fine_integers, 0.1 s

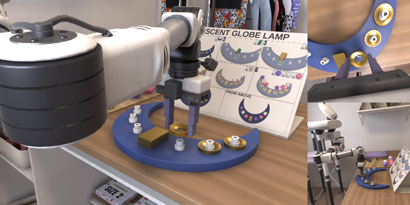R 535 -258 79, 0 0 -100, 3 -100 0, 50. Base. Camera 72 -578 337, 71 61 -34, 66 -75 1
53487,-25847,7850,-31378,-428,18,5038,0,0,0

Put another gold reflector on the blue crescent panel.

53486,-25841,6451,-31431,-428,17,4039,9,-6,1
